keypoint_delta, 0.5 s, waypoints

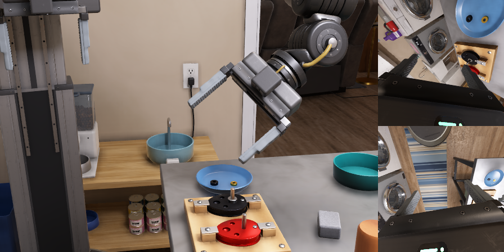R -236 149 740, 0 100 -1, 95 0 31, 110. L 46 246 665, -76 57 -31, 64 59 -50, 110. Camera 372, 0 34 94, 100 1 0

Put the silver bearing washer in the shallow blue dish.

R500500500500500501500500501 L439487445543522511578617598
